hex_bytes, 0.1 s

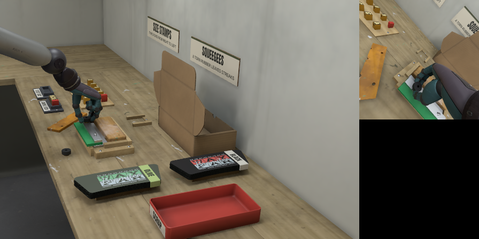R -283 566 1400, -1 100 -1, 76 2 65, 20, tips 13 28 124, 23 62 125, 6 62 125, -10 40 59, -21 40 53. Base. Camera 631, 1 37 93, 100 -4 0

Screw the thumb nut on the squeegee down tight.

7F67FC7F98177F897DF3C800800800800800800800800800800800800800800800800800800
